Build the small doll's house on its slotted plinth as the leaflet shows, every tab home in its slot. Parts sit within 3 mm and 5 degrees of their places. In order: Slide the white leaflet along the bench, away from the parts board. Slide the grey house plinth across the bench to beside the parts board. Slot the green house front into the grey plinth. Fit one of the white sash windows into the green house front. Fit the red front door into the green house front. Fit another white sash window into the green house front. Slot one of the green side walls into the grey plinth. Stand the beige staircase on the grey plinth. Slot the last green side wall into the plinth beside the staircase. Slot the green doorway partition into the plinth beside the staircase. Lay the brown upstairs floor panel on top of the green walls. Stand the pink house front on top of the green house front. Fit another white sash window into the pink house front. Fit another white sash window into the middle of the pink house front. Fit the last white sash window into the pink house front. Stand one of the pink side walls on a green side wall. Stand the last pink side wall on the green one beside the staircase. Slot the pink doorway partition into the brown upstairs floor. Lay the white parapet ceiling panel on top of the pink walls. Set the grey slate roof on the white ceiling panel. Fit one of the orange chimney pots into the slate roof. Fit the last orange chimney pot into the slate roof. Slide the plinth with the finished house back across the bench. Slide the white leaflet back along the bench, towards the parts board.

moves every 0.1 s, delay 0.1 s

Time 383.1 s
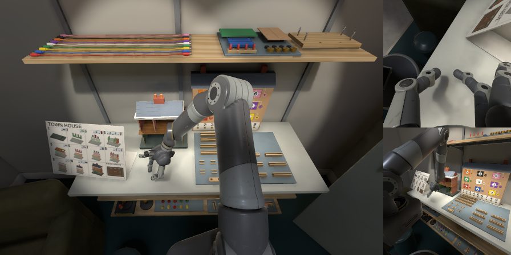C544 R450707381451583474456503590029t500473675i530618662m500525678r470625657e529572357

R486494500490513509500i500503497
R486494500490513509500
R487492502491513510500i500505496
R488491504491513510500
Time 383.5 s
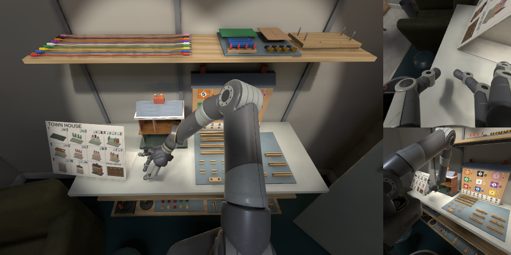C544 R443703380433570474477514596029t500473676i530616665m500525678r470625657e541580361

R489491507491513510500
R489491508491514510500i500505496
R490490510491514510500i500504496
R491490512492513510500
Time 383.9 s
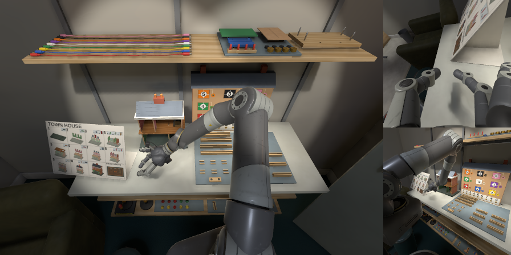C544 R438699383421557479492524597029t500473676i530621660m500525678r470625657e549586363

R493489514492513511500i500504496
R495489515492513511500
R497488516493513511500
R497488517493513511500
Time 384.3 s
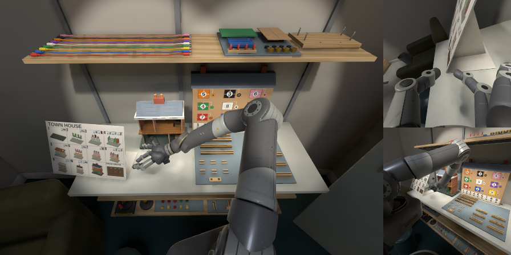C544 R434694389410542490507536593029t500473676i530621660m500525678r470625657e560597363

R499489516493512510500
R501492514495510508500
R501495508498506505500
R500499502499502502500
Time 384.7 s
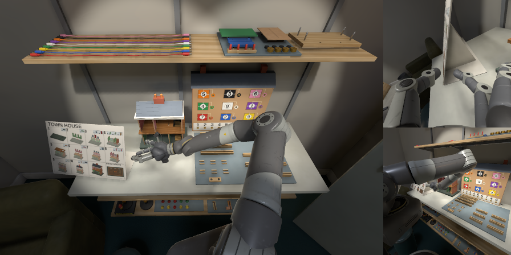C544 R433689397404528503517547587030t500473676i530621660m500525678r470625657e571610362

R499500500
hold
hold
hold
hold
